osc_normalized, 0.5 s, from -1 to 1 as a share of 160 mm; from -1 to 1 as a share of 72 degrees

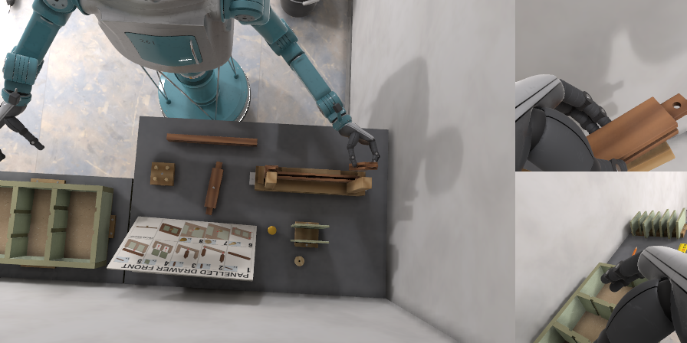R 486 -339 1165, 78 29 -55, 26 -96 -13, 96, tips 15 -12 123, 21 106 124, 4 106 125. L 444 619 990, 98 -2 17, -4 -99 12, 34, tips 15 -23 124, 23 -72 125, 6 -72 125. Base. Camera 637 298 2244, -12 0 -99, -5 100 0

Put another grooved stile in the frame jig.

[0.000, 0.000, 0.000, 0.000, 0.000, 0.000, -1.00, 0.000, 0.000, 0.000, 0.000, 0.000, 0.000, 0.000, 0.000, 0.000, 0.159, -0.004, -0.049, 0.071, -0.055, -0.038, 0.59, 0.001, 0.011, 0.006, 0.002, -0.006, 0.003, 0.001, -0.009, 0.006, 0.000, 0.000, 0.000]
